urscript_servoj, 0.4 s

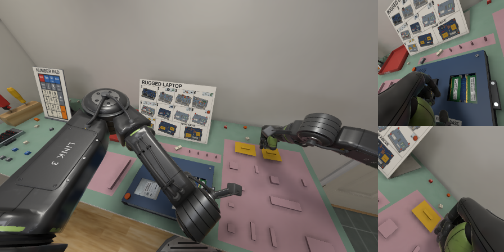R joints 86 78 -85 128 -119 69 -124, 431 -304 908, -1 1 -100, 100 -1 -1, 0, tips 21 44 80, 17 46 124, 6 43 75, -10 41 66, -23 39 59. L joints 98 -1 -107 135 69 -106 155, 272 4 852, -1 2 -100, -94 -33 1, 15, tips 18 -25 107, 18 -68 108, 6 -44 74, -10 -40 66, -21 -39 60. Torso joints 343. Base. Head 0 42. Camera 105 -6 1319, 74 0 -67, 0 -100 0
servoj([1.5059, 1.3691, -1.4793, 2.2426, -2.0784, 1.2076, -2.1670]) # right
rq_move(255) # right
set_thumb([0.021, 0.044, 0.080]) # right
set_index([0.017, 0.046, 0.124]) # right
set_middle([0.006, 0.043, 0.075]) # right
set_ring([-0.010, 0.041, 0.066]) # right
set_little([-0.023, 0.039, 0.059]) # right
servoj([1.7110, -0.0228, -1.8636, 2.3485, 1.2116, -1.8529, 2.7030]) # left
rq_move(214) # left
set_thumb([0.018, -0.025, 0.107]) # left
set_index([0.018, -0.068, 0.108]) # left
set_middle([0.006, -0.044, 0.074]) # left
set_ring([-0.010, -0.040, 0.066]) # left
set_little([-0.021, -0.039, 0.060]) # left
set_torso([0.343])
set_base([0.000, 0.000, 0.0000])
set_head([-0.0002, 0.7342])

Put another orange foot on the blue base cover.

servoj([1.5072, 1.3663, -1.4788, 2.2457, -2.0806, 1.2128, -2.1628]) # right
set_thumb([0.021, 0.044, 0.081]) # right
set_index([0.017, 0.048, 0.125]) # right
set_middle([0.006, 0.044, 0.075]) # right
set_ring([-0.010, 0.040, 0.067]) # right
set_little([-0.022, 0.038, 0.060]) # right
servoj([1.7113, -0.0193, -1.8645, 2.3534, 1.2096, -1.8525, 2.7053]) # left
rq_move(213) # left
set_thumb([0.018, -0.026, 0.107]) # left
set_middle([0.007, -0.044, 0.075]) # left
set_ring([-0.010, -0.040, 0.065]) # left
set_base([0.002, -0.020, 0.0175])
